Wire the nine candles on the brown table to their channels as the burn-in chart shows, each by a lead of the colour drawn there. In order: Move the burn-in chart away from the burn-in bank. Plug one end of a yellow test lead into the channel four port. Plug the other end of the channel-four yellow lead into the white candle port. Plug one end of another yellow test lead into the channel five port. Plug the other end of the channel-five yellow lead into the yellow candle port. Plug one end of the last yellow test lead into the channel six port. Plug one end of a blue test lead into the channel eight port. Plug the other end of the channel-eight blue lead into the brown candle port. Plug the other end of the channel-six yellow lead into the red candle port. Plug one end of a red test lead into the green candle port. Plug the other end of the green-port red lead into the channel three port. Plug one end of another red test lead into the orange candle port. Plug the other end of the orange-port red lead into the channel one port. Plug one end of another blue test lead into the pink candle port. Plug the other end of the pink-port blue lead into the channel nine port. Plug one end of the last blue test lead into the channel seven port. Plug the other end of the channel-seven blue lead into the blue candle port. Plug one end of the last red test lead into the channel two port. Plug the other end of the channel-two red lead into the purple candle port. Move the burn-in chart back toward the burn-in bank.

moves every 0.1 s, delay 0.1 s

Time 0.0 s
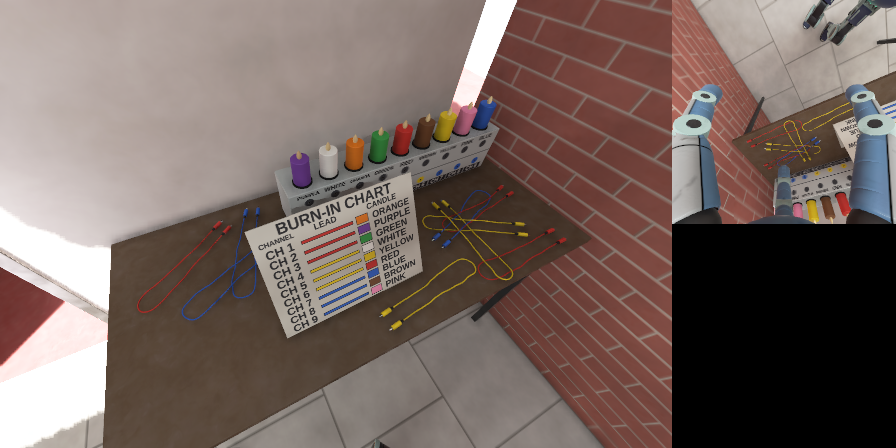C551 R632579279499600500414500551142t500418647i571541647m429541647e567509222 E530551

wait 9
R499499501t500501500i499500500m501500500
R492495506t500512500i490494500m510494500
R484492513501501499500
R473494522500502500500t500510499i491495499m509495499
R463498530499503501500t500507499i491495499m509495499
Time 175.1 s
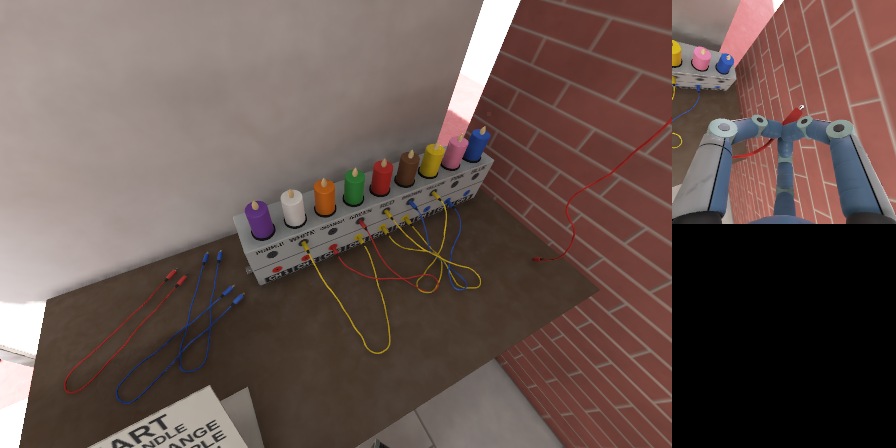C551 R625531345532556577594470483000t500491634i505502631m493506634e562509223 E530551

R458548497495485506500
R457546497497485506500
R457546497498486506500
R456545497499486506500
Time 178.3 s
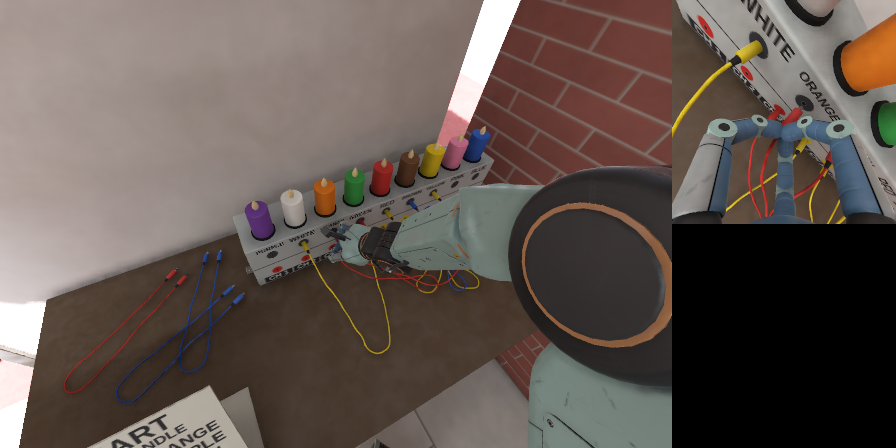C551 R507647349461573555570486570000t500491634i505502631m493506634e546530265 E530551

R498500505
R497500506
R496499509
R495499511
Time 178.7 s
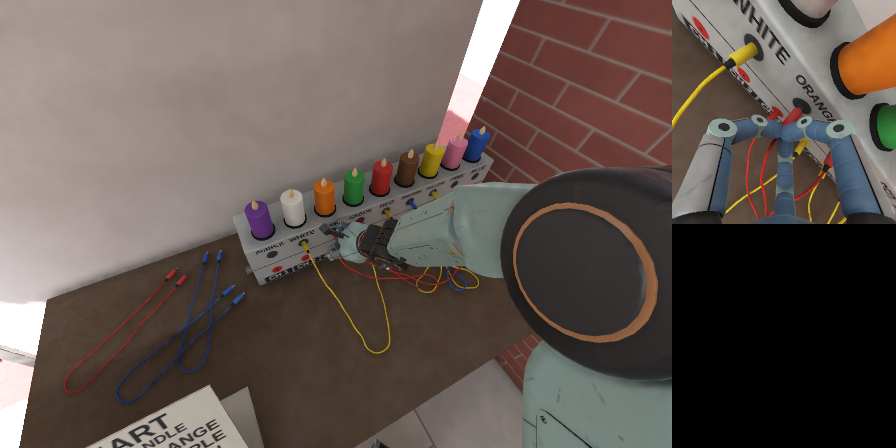C551 R506647350461574555571486569000t500490633i504502631m492506634e545531266 E530551

R493500513
hold
hold
R496500509i482490483
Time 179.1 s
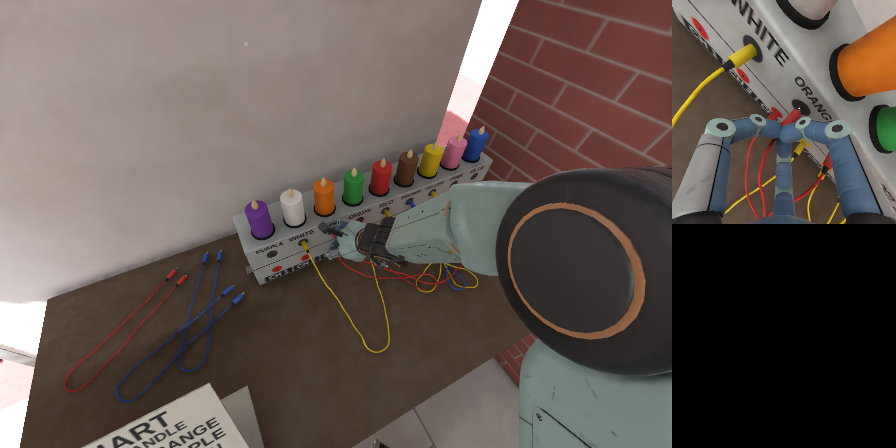C551 R506647352461574555570486570000t500489633i503501630m491505634e545532267 E530551

R497500506
R498501504
R498500503
Ri482490482
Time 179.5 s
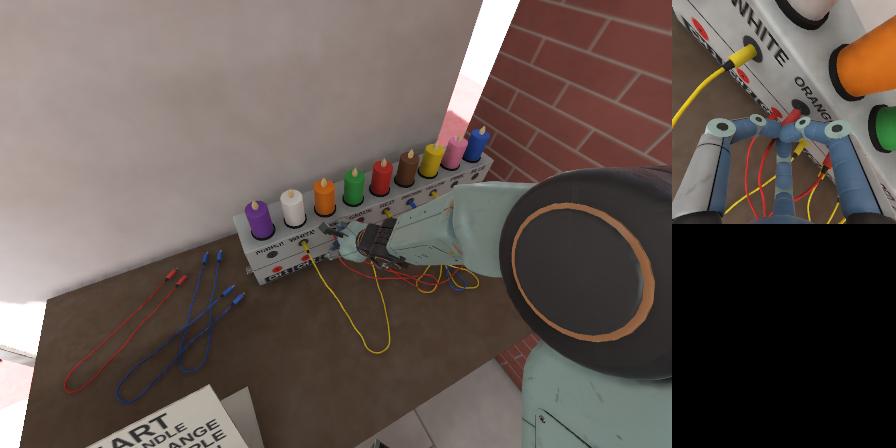C551 R506647351461574555570486570000t500489633i503501630m492505634e545531266 E530551

hold
hold
R501501498
R504501493
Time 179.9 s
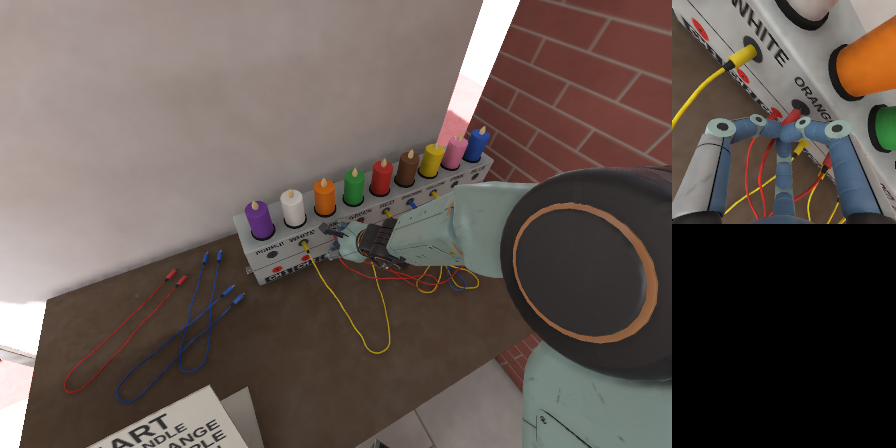C551 R506647351461574555571486569000t500489633i503501630m492505635e545531266 E530551

R505501490t500518486i483491483m522486477
R505499491t500514489i487493488m519488482
R503500494
hold
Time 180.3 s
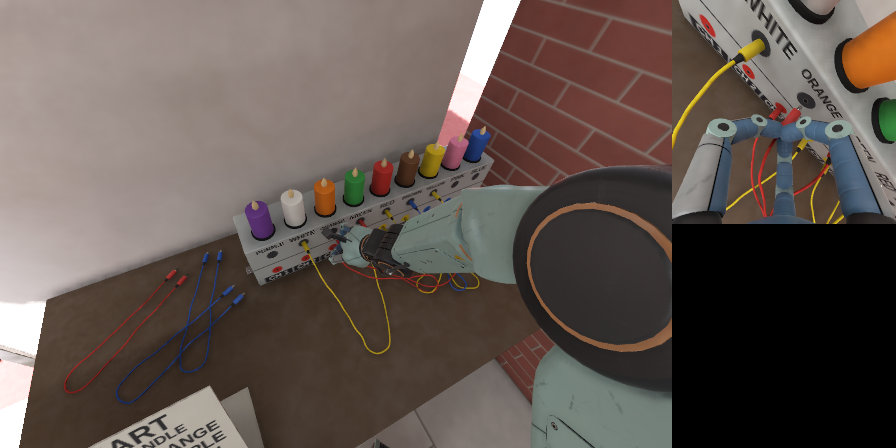C551 R508647347461573555571485569000t500490634i504502631m492505635e546530264 E530551

hold
hold
R497500505500502499500
R495500508500505499500
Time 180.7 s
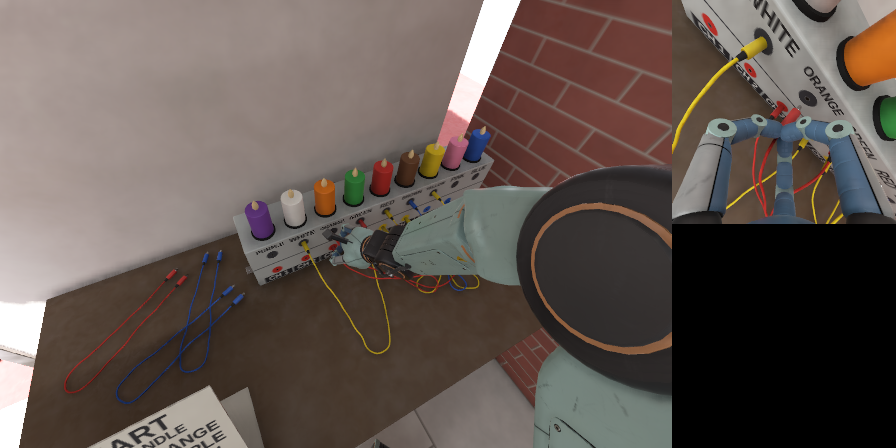C551 R508647346461573555571485569000t500490634i504502631m492505635e547529264 E530551

R495500508
R497500506
R497500506
R497499507
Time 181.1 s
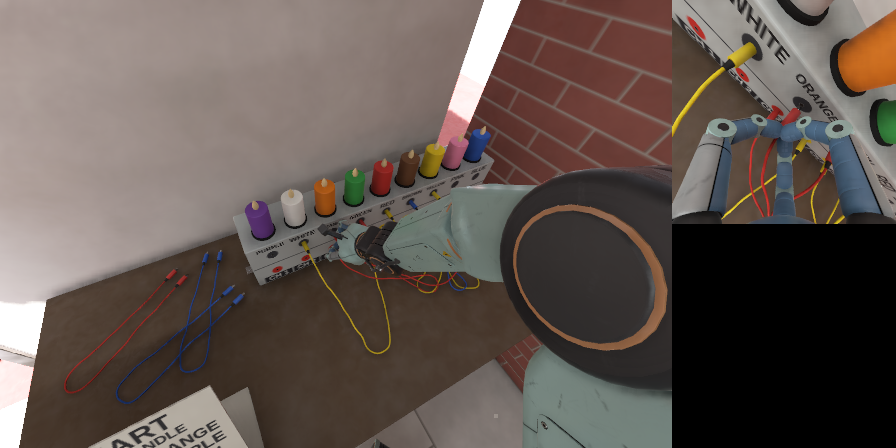C551 R507647349464574557573485566000t500490634i504502631m492506635e545530265 E530551

hold
R498500503t500516488i485492486m521487480
Rt500517486i483491483m522486477
Rt500519485i481490481m524485475
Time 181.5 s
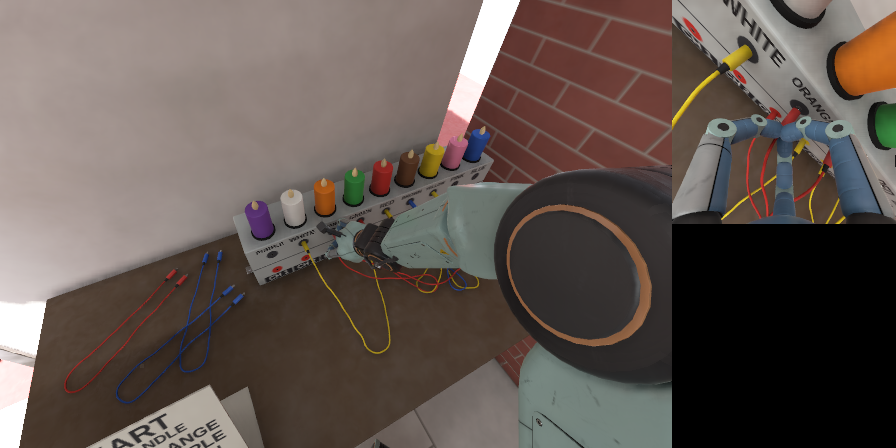C551 R506647351464574557573485566000t500490634i504502631m492505635e544531266 E530551

hold
R498499504
R497499506
R496500509
R495500510
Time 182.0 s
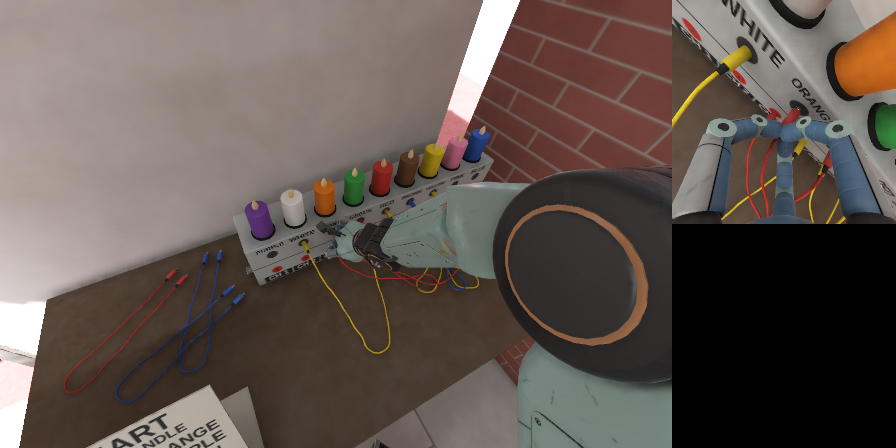C551 R506647352464574557573485566000t500490634i504502631m492506635e544531266 E530551

R495500509
hold
R498500503
R500500500
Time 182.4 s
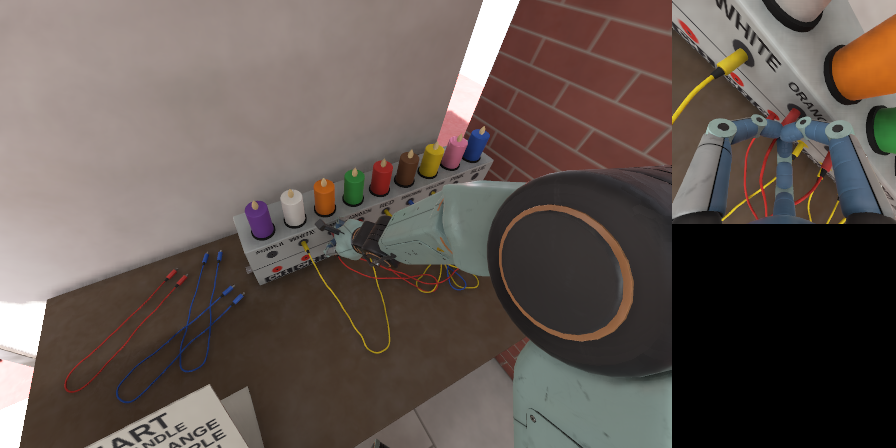C551 R505647353464574557573485566000t500490633i503502631m492505635e544532267 E530551

R501501499
R501501498
R501500498t500516488i485491486m521487480
R501500498t500515489i485491487m520487481
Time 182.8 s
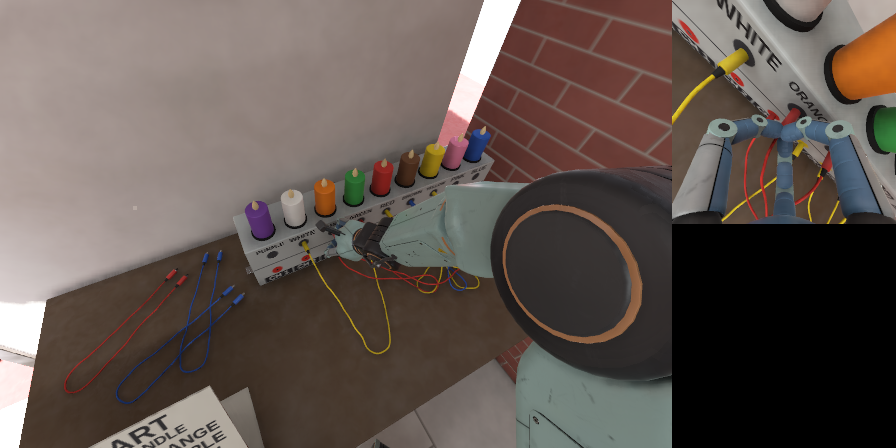C551 R506647352464574557573485566000t500491634i504502631m492506635e544531266 E530551

Rt500517487i483490484m522486478
Rt500518485i481489481m524485475
Rt500519484i481489480m524484474
R500500499t500512489i487493487m517488481
Rt500500495i501501496m503497492
R502499497t500491499i512507501m492503497
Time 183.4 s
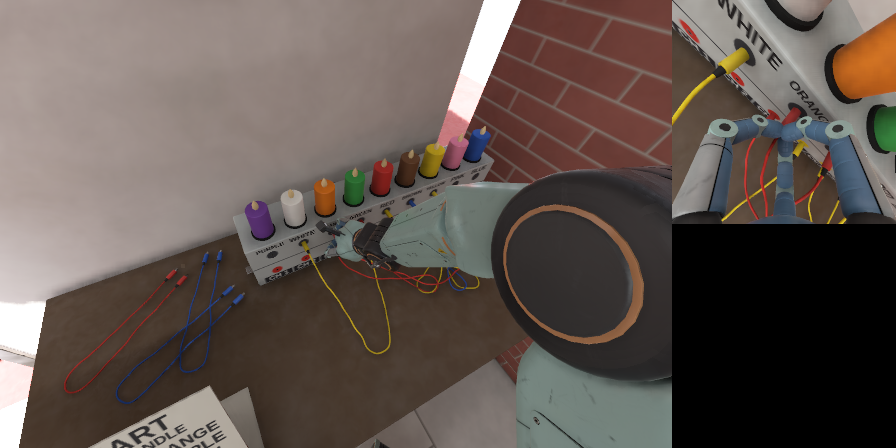C551 R506647352464574557573485566000t500491634i504502631m493506635e544531266 E530551

R504498493t500489500i513508502m489504498
R506494489t500491501m491504501
R508490487t500497500i505503501
R512487487500502500500
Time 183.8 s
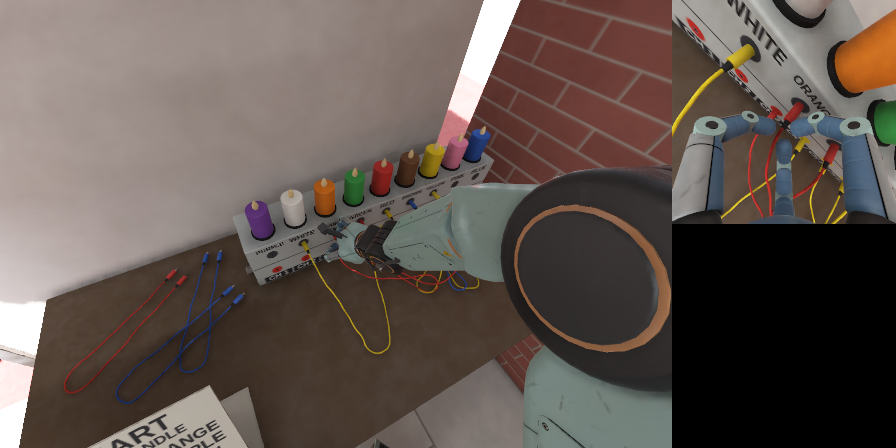C551 R507646349464574557573485566021t500480633i516509632m484509632e545530264 E530551

R519485489500503500500
R532485492500507499500
R545486496499511499500
R554491501497515499500
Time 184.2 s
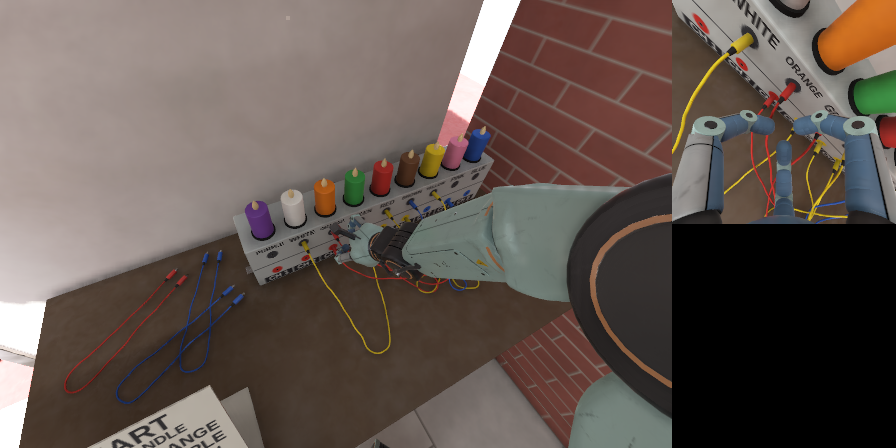C551 R516639345467574559577484562024t500480633i517510632m483510632e549524257 E530551

R559495505495518498500
R560499508493521495500
R559501510492522493500
R558504511491523493500
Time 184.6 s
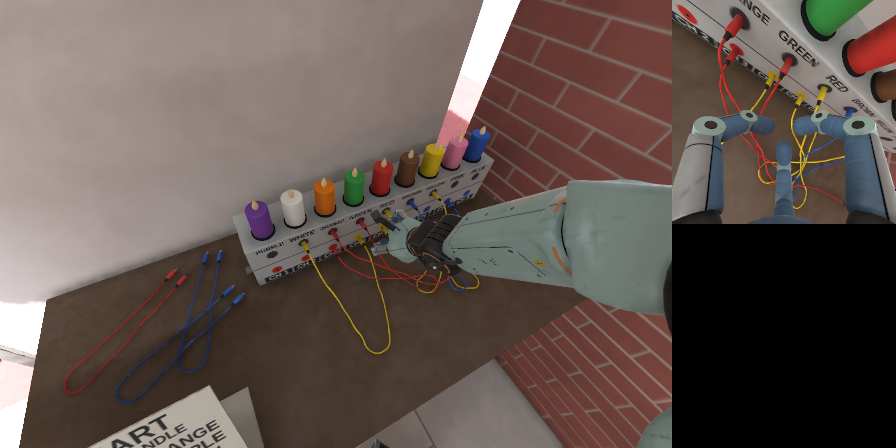C551 R541637346486578560590485541024t500480633i517510632m483510632e555521253 E530551

R559505512492524493500
R560507513493524494500
R561509513495524496500
R560511513497524497500
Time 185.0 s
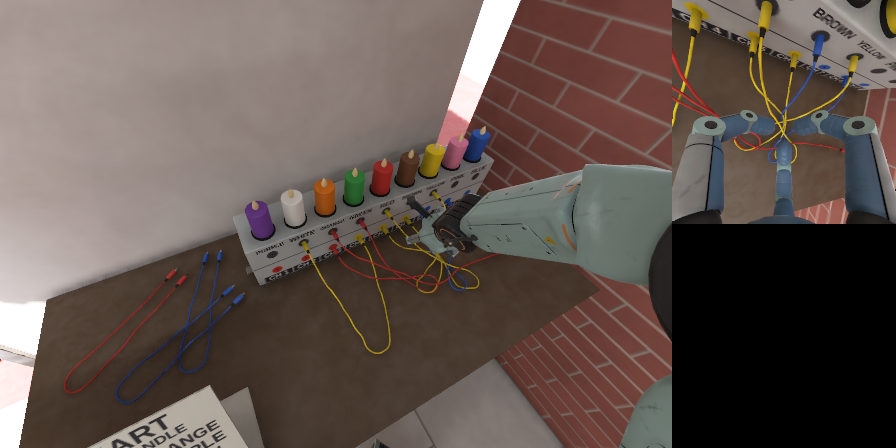C551 R567640350512585551597480511024t500480633i517510632m483510632e559525257 E530551

R559514513499524497500
R558516513500524496500
R558518513501524495500
R558521513502523495500
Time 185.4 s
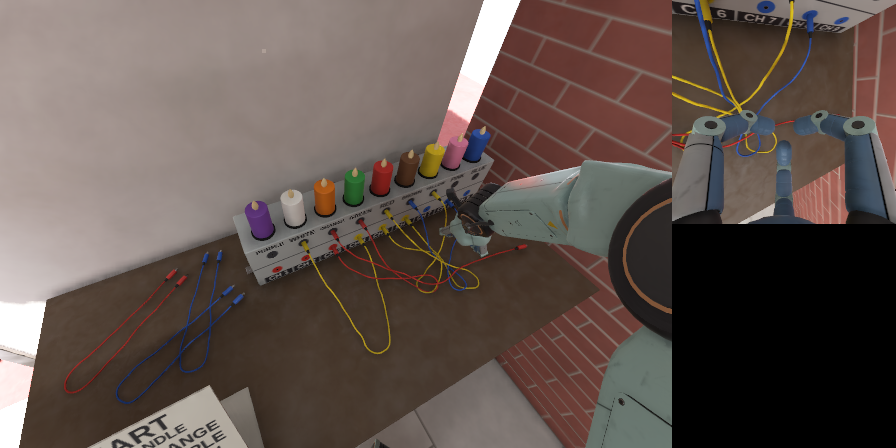C551 R593646355531586541595476478024t500480633i517510632m483510632e565533266 E530551

R555523513503522494500
R549524512503520494500
R541523511503516495500
R529521508502510497500
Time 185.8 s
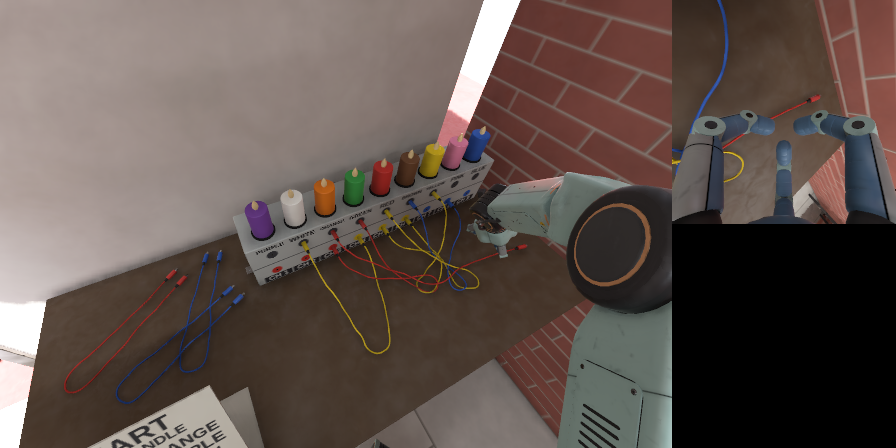C551 R617655360549582530581471448024t500480633i517510632m483510632e572548276 E530551

R518517505501505498500
R508510503
hold
hold
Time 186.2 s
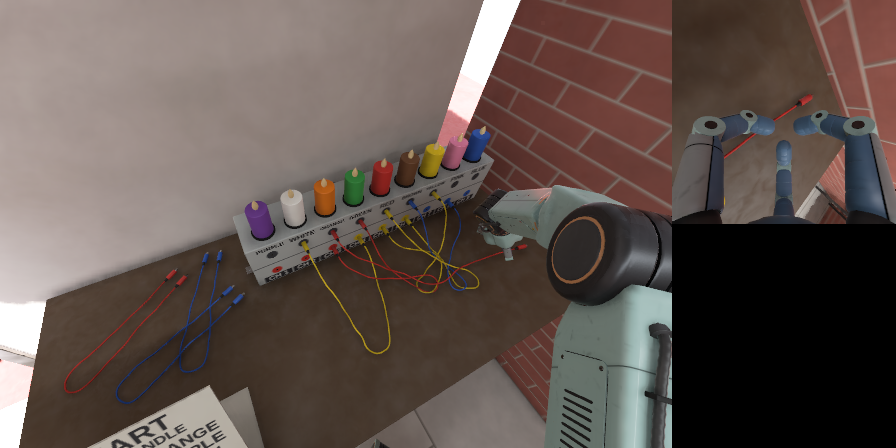C551 R626662362554580526574470440024t500480633i517510632m483510632e575557281 E530551

hold
hold
R501493500501501500500
R503487500501503500500
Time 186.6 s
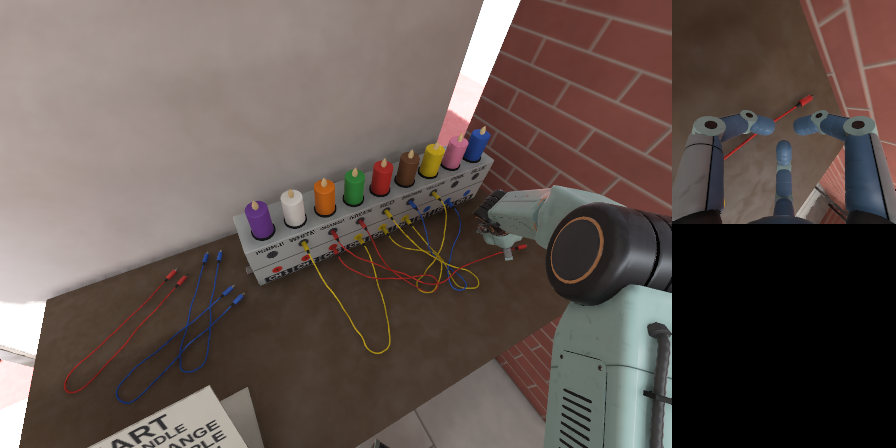C551 R627662362554580526574470440024t500480633i517510632m483510632e575557281 E530551

R509488501501507499500
R515493501500511499500
R518502501499512501500
R518509502499511501500
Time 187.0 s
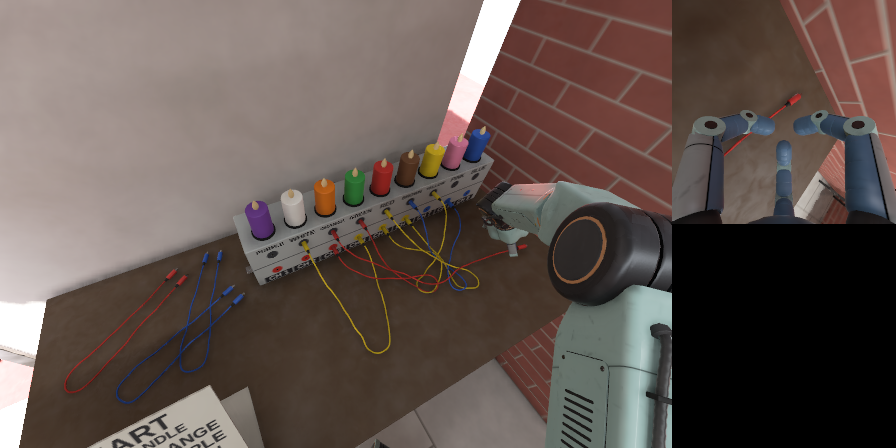C551 R630658362557579522568470433024t500480633i517510632m483510632e576557281 E530551

R514511502500507500500
R509509502
R504505501500501500500
R502502500
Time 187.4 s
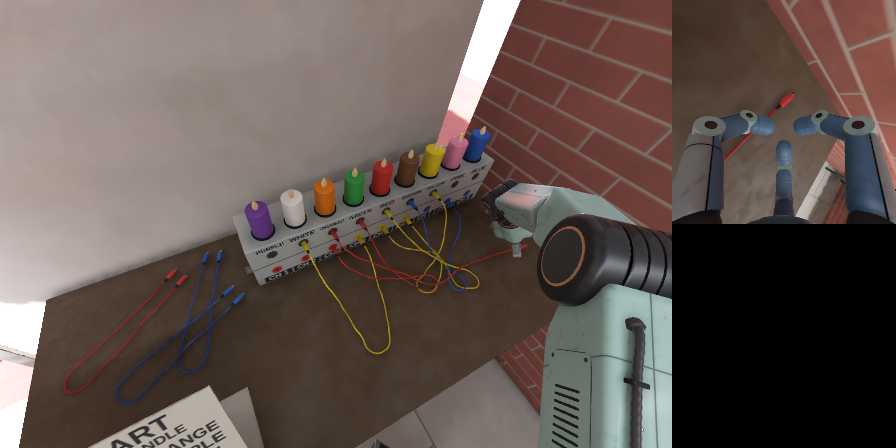C551 R636662363558580515560470426024t500480633i517510632m483510632e578565283 E530551

hold
hold
R504508501500499499500
R509516503500498499500
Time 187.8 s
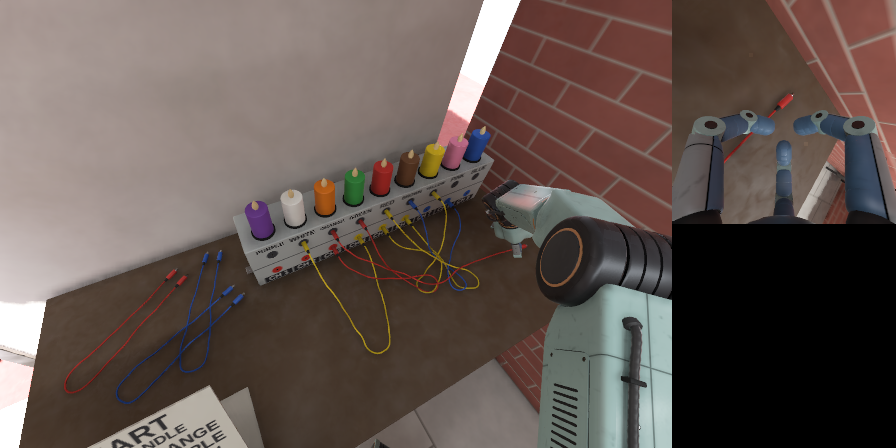C551 R637662363558580515560470426024t500480633i517510632m483510632e578565284 E530551

R514523504500497500500
R516524504500497500500
R514522503500497500500
R511517503501498500500
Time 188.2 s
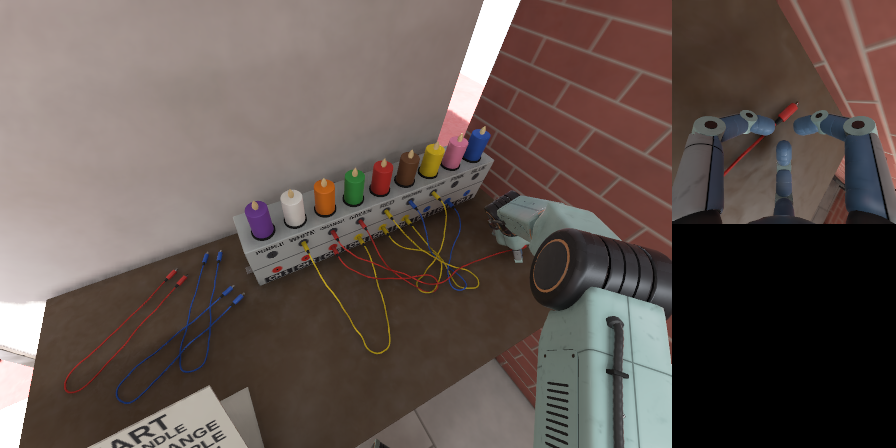C551 R643672364558580516563469428024t500480633i517510632m483510632e582573285 E530551

R509512502501499500500
R506508502
R503504501
hold
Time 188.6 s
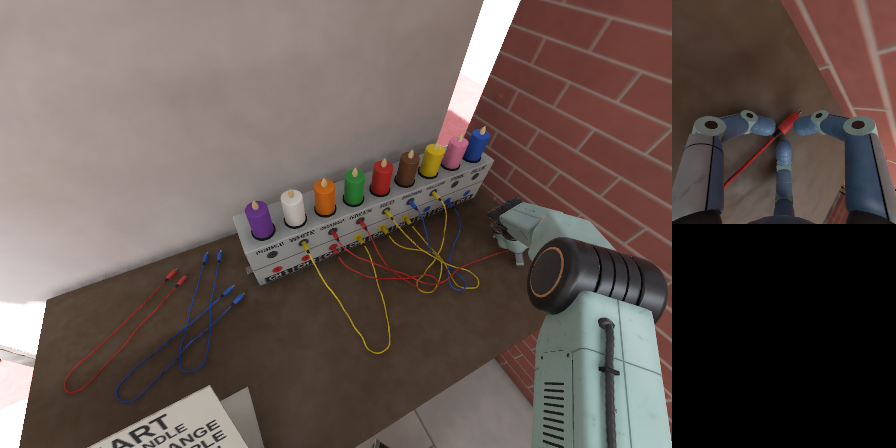C551 R646676365557580518564470429023t500481632i517510632m483510632e584579286 E530551

hold
Rt500505500i496498500m504498500
hold
Rt500505500i496498500m504497500
Rt500504500i496497500m503497500
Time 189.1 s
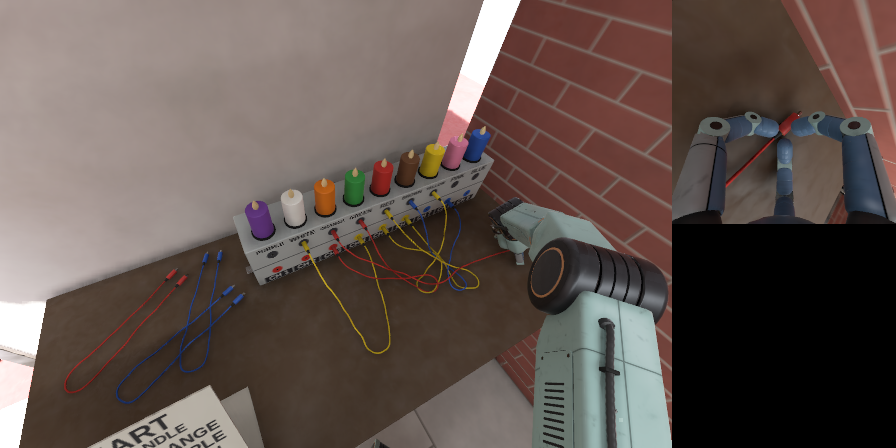C551 R646676365557580518564471429016t500485632i514509633m487509632e584579286 E530551

Ri496497500m503497500
Rt500503500i496497500m503497500
Rt500504501i496498500m503497501
Rt500502498i496498497m503497497
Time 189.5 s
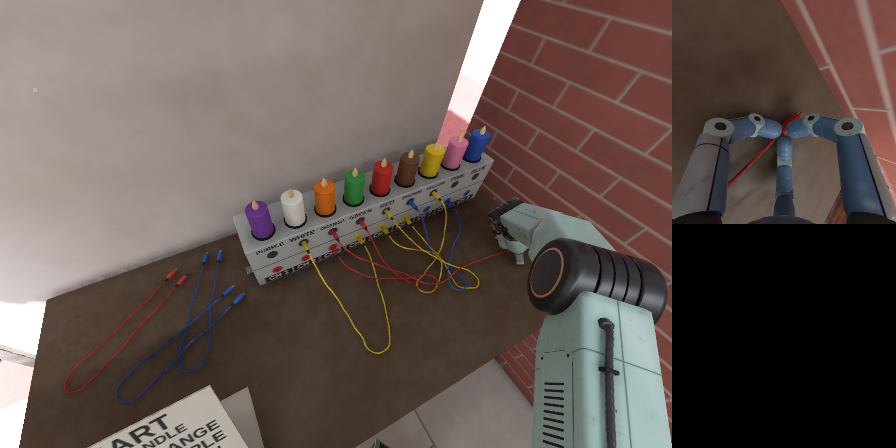C551 R646677365557580518564470429008t500488632i511506633m489507633e584579286 E530551

R500501500i495497496m504497495
R500498500t500502497i496498497
R500493500i498499499m504497497
R499489500t500503498
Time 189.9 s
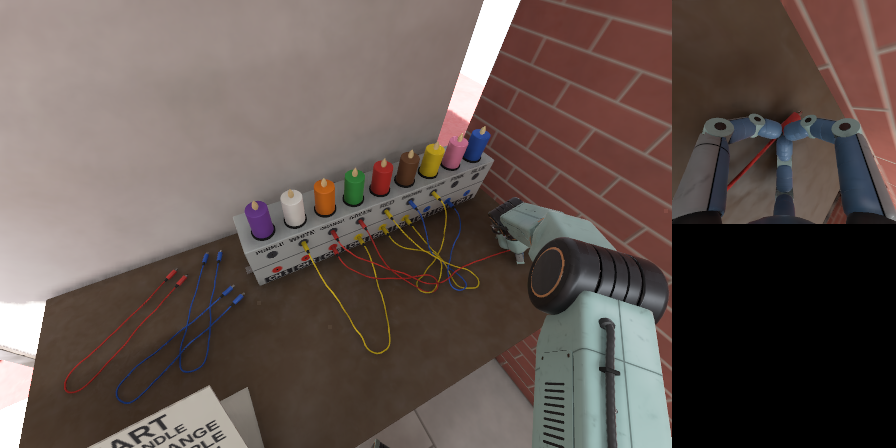C551 R646676365557580518564470429005t500488632i508504630m490506631e584579286 E530551

R499486500t500504497i499499500m504496497
R500484500t500505497i498499500m505495497
R500483500t500506497i497498499m505495496
R500482500t500506496m506494495
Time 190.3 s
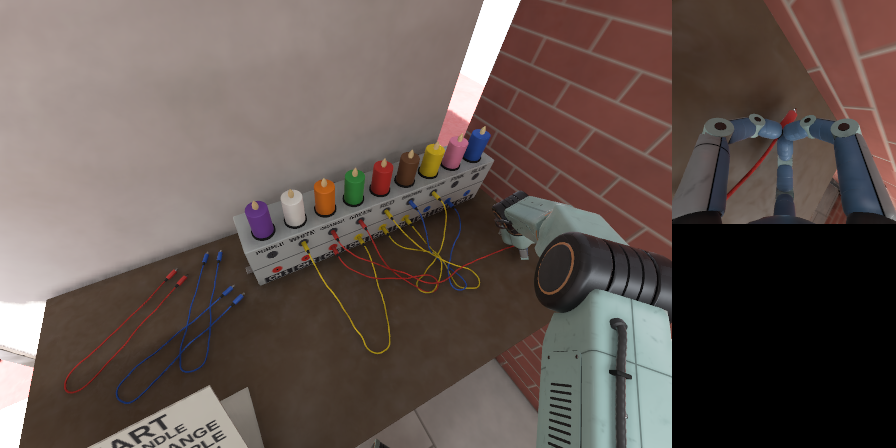C551 R646671365557580518564470429004t500489632i507504631m491507631e584575285 E530551

R500487500t500507495i496497497
R500494500t500507496i494497495m508494494
Ri493496495m509493494
Rt500508495m510493493
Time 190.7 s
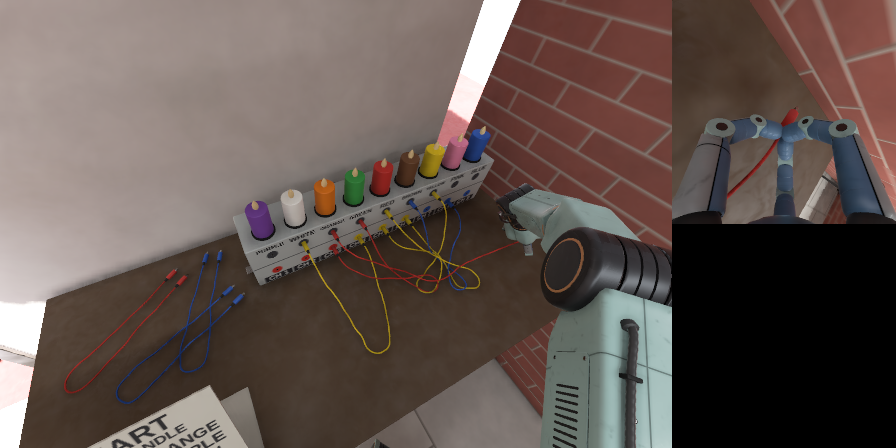C551 R646665365557580518564470429002t500490632i505503629m492507632e583571284 E530551

Ri492496495m510492492
R500498500t500509494i492495494m511491491
R500488500t500510493i491495493m512491490
R499474499502500499500t500511493i490495492m513491489
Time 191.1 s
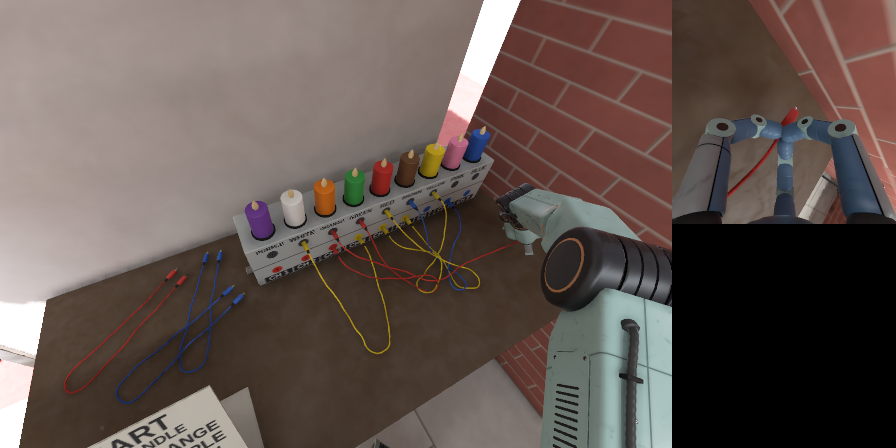C551 R646664365557580518564470429001t500490632i505503630m492507632e583571284 E530551

R496460498503499498500t500511492i489494491m514490488
R492451496503499497500
R487445493502498496500t500512491i488493490m515489486
R481443491502496494500t500513491m516489486
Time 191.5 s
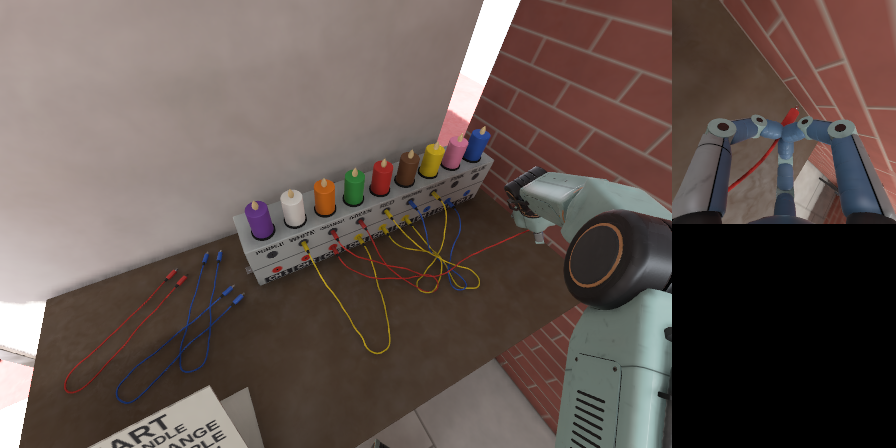C551 R644646364560577522564471429001t500490633i505503630m492507633e581559280 E530551

R474446488502494492500t500513490i487492489m516488485
R466452485501492490500t500514490i486492488m517488484
R459458483501490489500t500515489i485492487m518487483
R454465481501488489500i485491486m518487482
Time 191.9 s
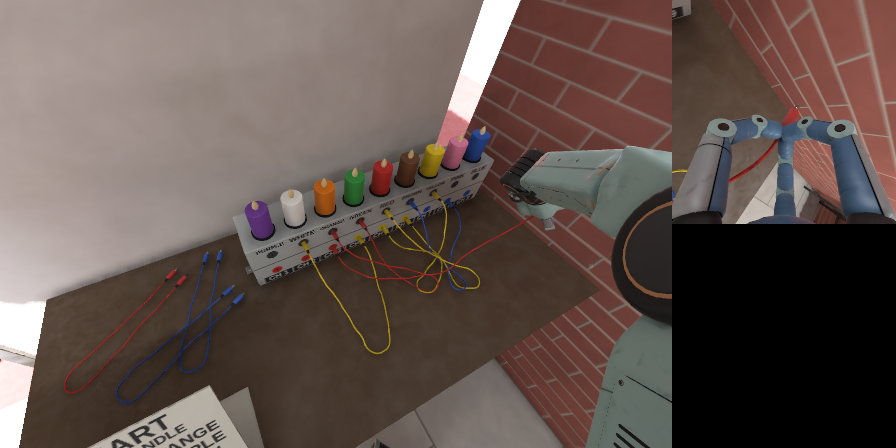C551 R634626360566569530566465434001t500491633i505503630m492507633e572538269 E530551

R450473480501486490500t500516488i484491485m519486481
R446479479501483491500
R444485479502482492500t500517487i483490484m521486480
R443490480503481494500t500517486i482489483m521485478
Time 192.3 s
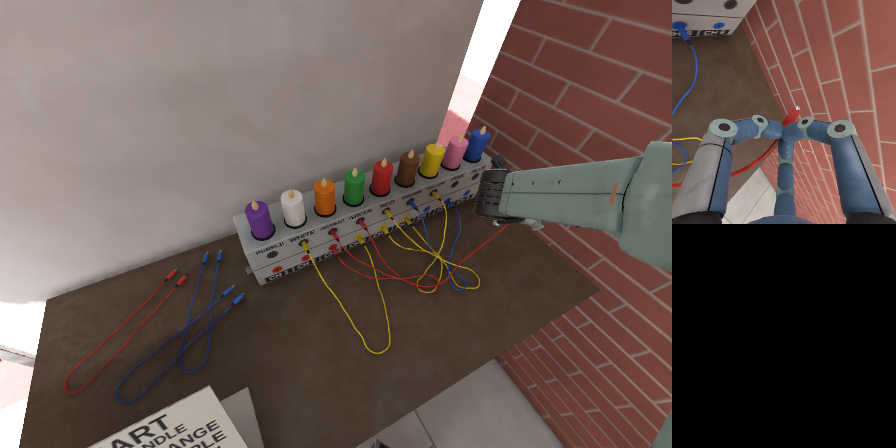C551 R609612350567557549574455450001t500491633i504503630m492507633e562523254 E530551

R442495480503480496500
R442498480502479497500t500518485i481489482m522484477
R441502481502479498500
R442505483502479500500
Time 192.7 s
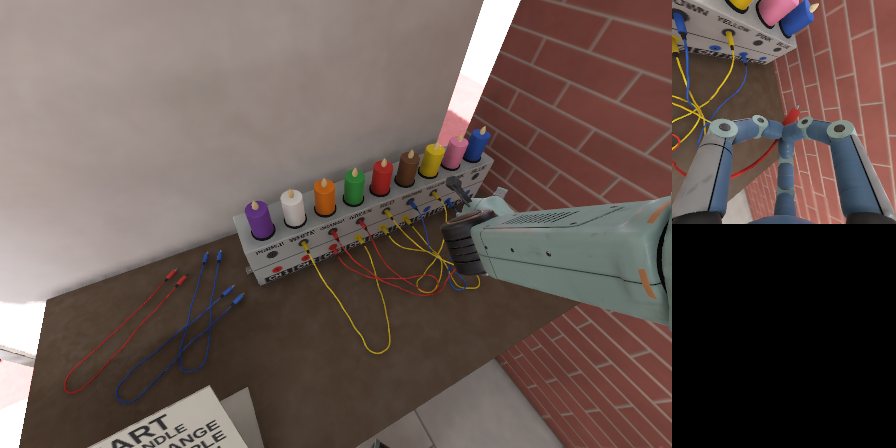C551 R583609342552550569583452472000t500491633i504503631m492507634e556514241 E530551

R442507484501479502500
R442509484500480503500
R441511485500480503500
R442513486499480503500
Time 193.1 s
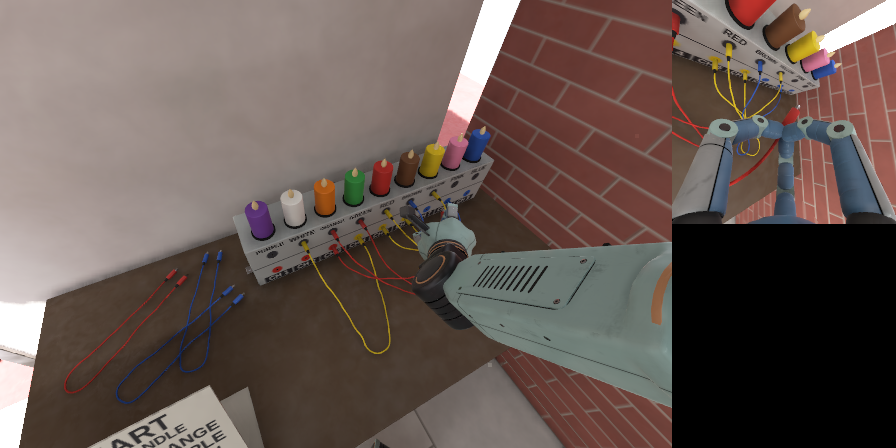C551 R557612335528550582589454497000t500491633i504503631m492507634e553511234 E530551

R442515488498481503500
R442517488498482503500
R443520489497483503500
R442521491496483503500
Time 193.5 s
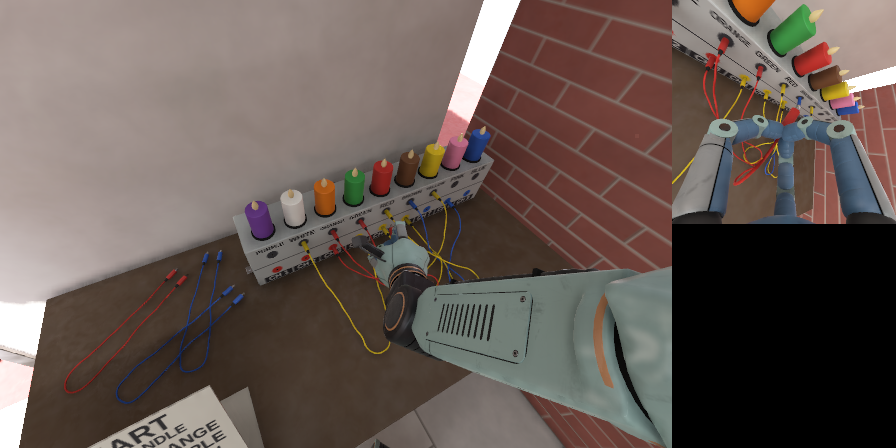C551 R532619329504552585588457522000t500491633i504503631m492507634e550511235 E530551

R442523492495485502500
R443525492495486500500
R445528494496487500500
R446531496496488500500
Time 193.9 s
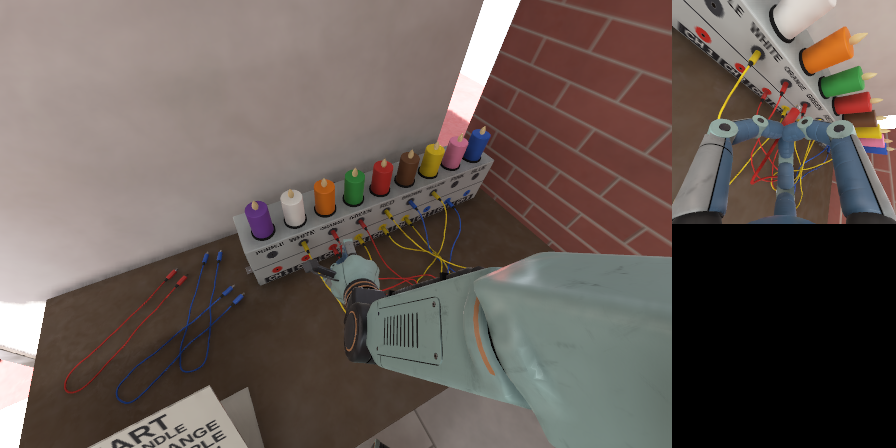C551 R507629325485558580581461543000t500491633i504503631m492507634e542515242 E530551

R447534498496489499500
R448537500496491499500
R452541502496492499500
R457543505496493499500
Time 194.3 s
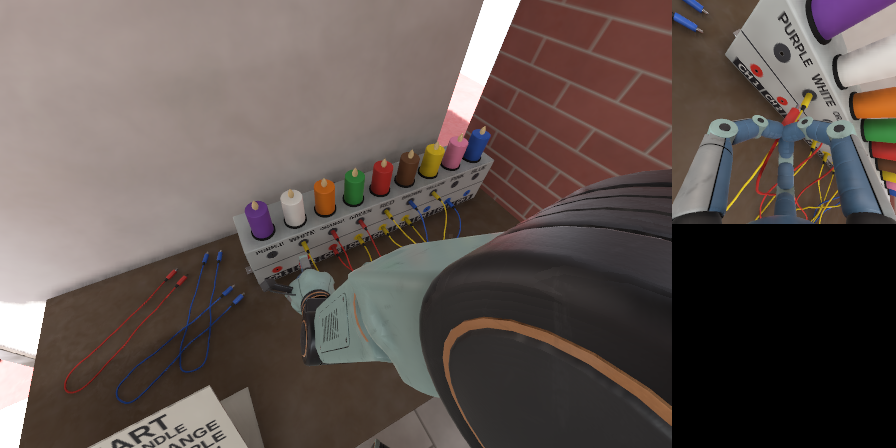C551 R485644324475562574574462556000t500491633i504503631m492507634e529524253 E530551

R466543508497495499500
R475540509498497499500
R485532509499499499500
R492523507499500499500
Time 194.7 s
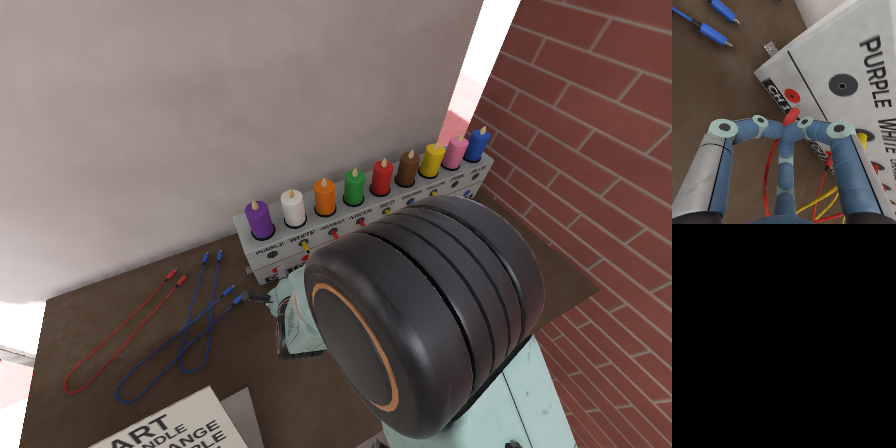C551 R472659326472565570570463562000t500491633i504503631m492507634e516538263 E530551

R497512504
Rt500515489i485491487m518487482
Rt500514489i486492488m517487483
hold
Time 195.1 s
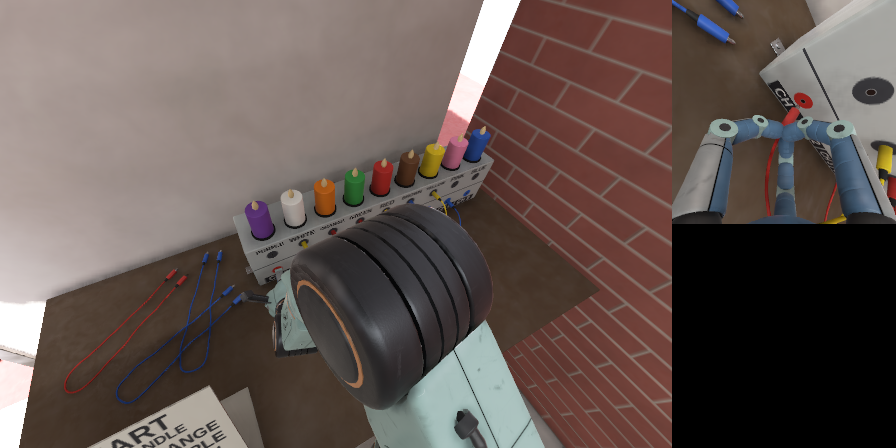C551 R470665328473566570569463562000t500491634i504503631m492507634e512543266 E530551

R500500501t500514489
R499500504499501499500
R498500506498502499500
R497500506
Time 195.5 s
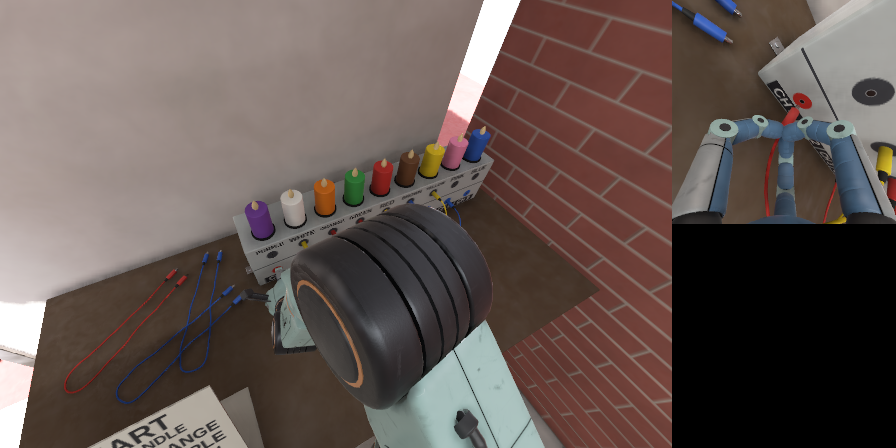C551 R470666329473567569569463562000t500491634i504503631m492507634e512543266 E530551

R497500505
R498500505
R498500506
R497500507
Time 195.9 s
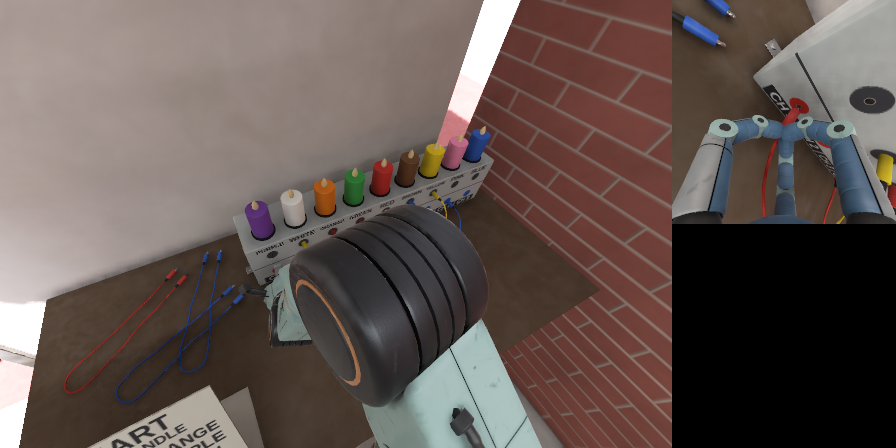C551 R469666331474568569570464562000t500491634i504503631m492507634e512543267 E530551

R496500508t500516488i484490486m519486481
R495500509t500517486i483489483m521485478
R495499510t500519485i481489481m523484476
R496499510
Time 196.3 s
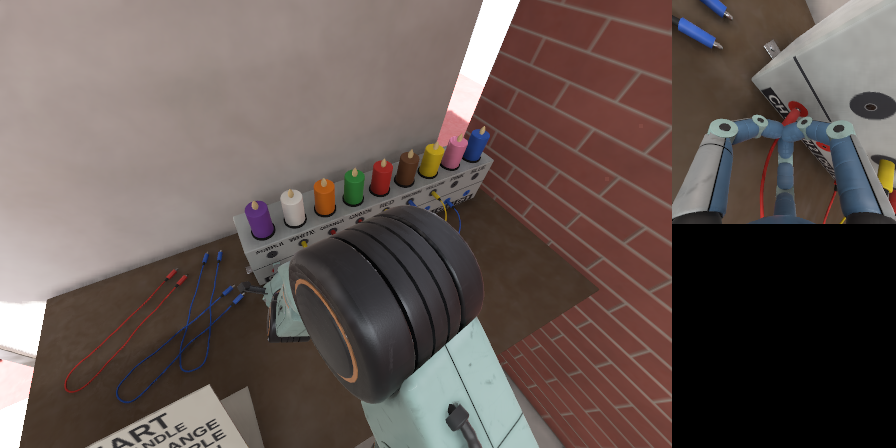C551 R467666333474568569570464562000t500491634i504503631m492507634e512544268 E530551

R498500506
R499500503
R501500500
R502500499
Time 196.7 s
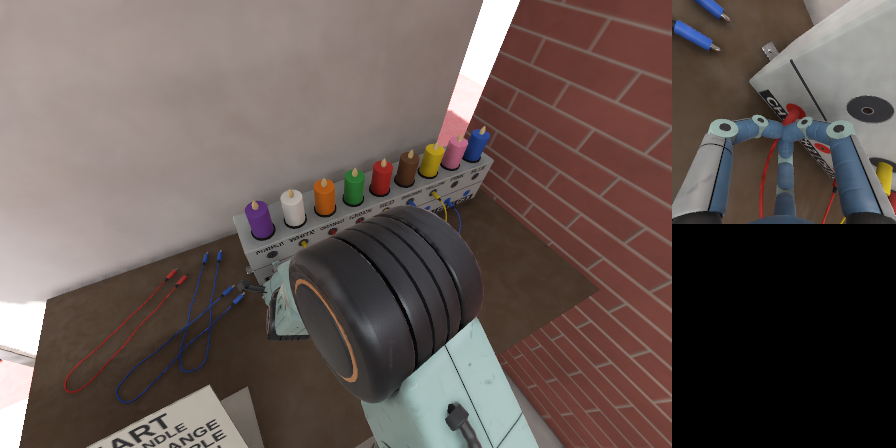C551 R467666333474568569570464562000t500491634i504503631m492507634e512544267 E530551

R502500498
Rt500515488i485490486m519486481
R501500498t500516487i484490485m520486480
Rt500518485i482489482m522485477
Rt500519484i480488480m523484475
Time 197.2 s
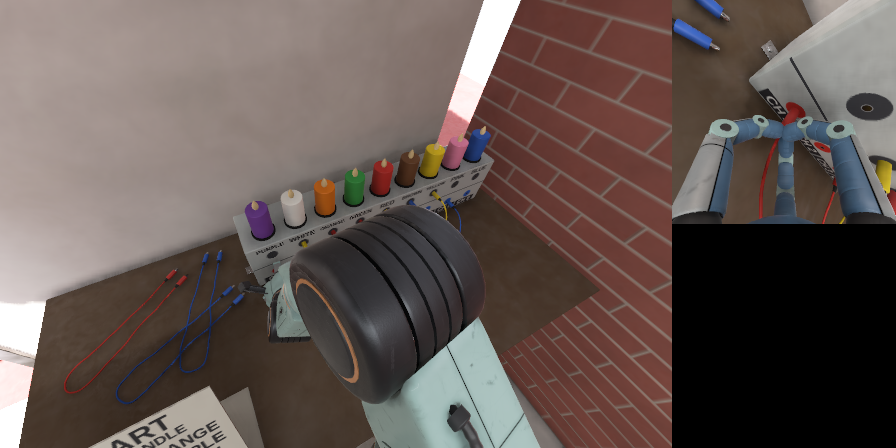C551 R468666333474568569570464562000t500491634i504503632m493507635e512544267 E530551

Rt500518484i481488480
R500500499t500511489i488493487m515488483
Rt500498496i503501497m501497493
R502500496t500489500i512506501m491502498
R504498492t500488501i513508502m489503499
R505493488t500491501i510506503
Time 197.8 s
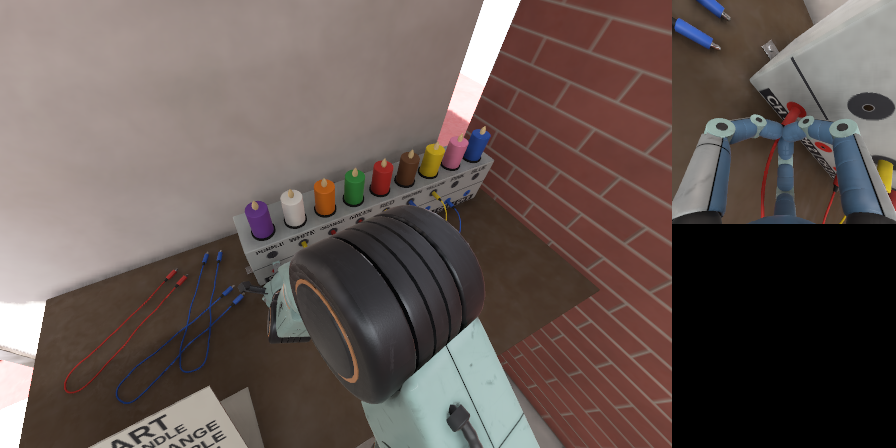C551 R468666332474568569570464562005t500488632i508504630m491506631e512544267 E530551

R505490486t500497499m496502500
R504484487t500500499m499501500
R503478488500501499500
R502470486499503499500
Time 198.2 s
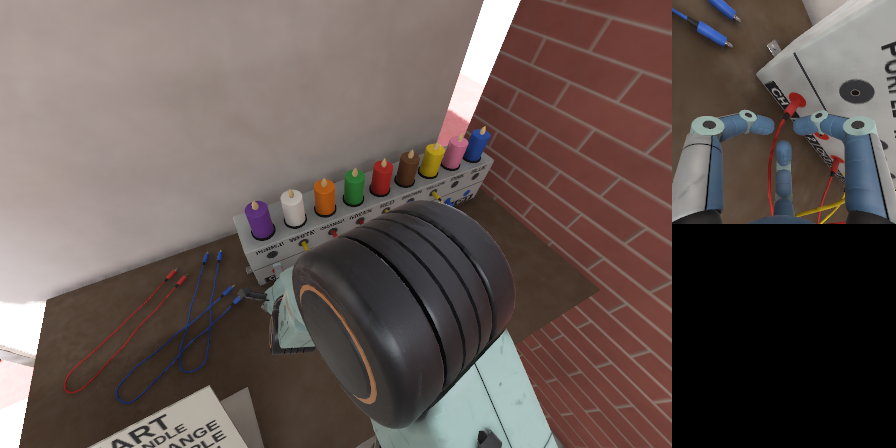C551 R470661327474568569570464562024t500479632i517510633m483510632e514539264 E530551

R500467486498506500500
R495474490497510500500
R492483494496514500500
R490491497495516499500
